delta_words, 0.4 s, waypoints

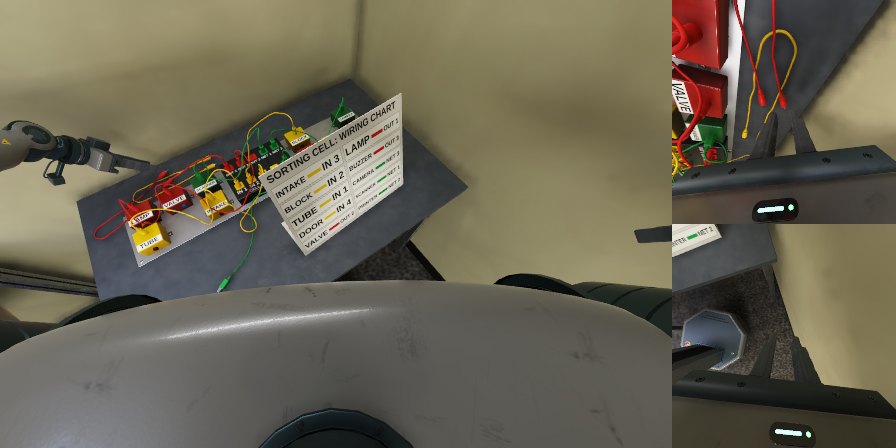R 572 371 146, -3 97 25, 99 0 14, 28. L -626 603 481, 23 87 43, -89 0 47, 24. Base. Head -3 66. Camera 1469, 0 91 41, 100 0 0

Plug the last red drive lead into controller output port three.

R right 0 L right 2 down 45 away 1 tipaway 17 ccw 3 tipright 8 B500500500
